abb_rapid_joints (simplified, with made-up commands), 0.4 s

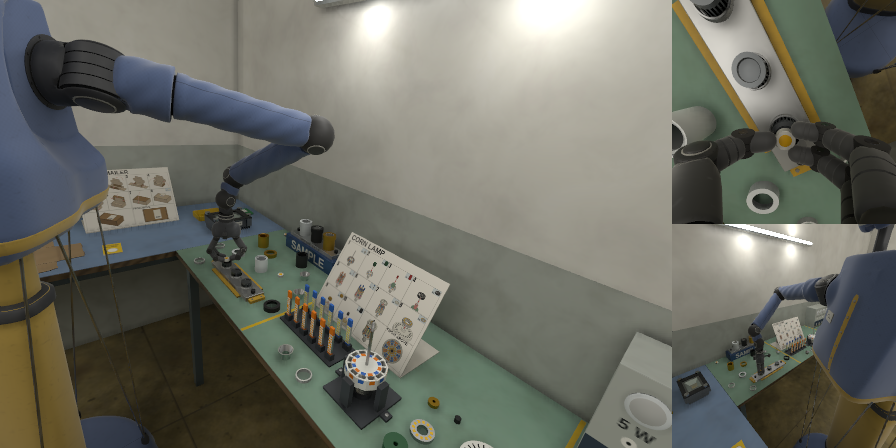R joints 63 73 -103 121 -60 -26 38, 449 -447 48, 0 -1 -100, -7 100 -1, 14, tips 0 -20 158, 15 17 160, -15 16 160. Torso joints 888. Base. Camera -833 -720 730, 93 -12 -36, -9 -99 10
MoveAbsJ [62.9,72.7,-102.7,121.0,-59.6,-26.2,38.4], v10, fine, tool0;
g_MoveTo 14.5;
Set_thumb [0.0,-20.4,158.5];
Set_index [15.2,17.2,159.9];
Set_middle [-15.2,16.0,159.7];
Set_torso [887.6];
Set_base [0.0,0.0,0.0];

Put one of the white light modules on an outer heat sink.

MoveAbsJ [62.5,72.5,-102.8,120.7,-59.1,-26.4,38.0], v20, fine, tool0;
g_MoveTo 0.0;
Set_thumb [0.0,-17.8,157.5];
Set_index [15.2,14.8,158.8];
Set_middle [-15.2,13.4,158.6];
